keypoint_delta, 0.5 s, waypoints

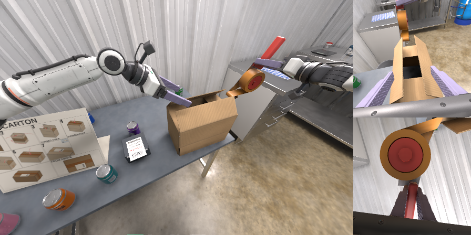R 389 214 566, -37 16 91, -87 -41 -28, 22. L 20 277 393, 74 62 28, 36 0 -93, 100. Base. Head 0 46. Camera 1365, 0 72 70, 100 0 0

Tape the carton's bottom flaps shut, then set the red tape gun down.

R536544493464489488504503499 L500499501499502497501501498 B500500500
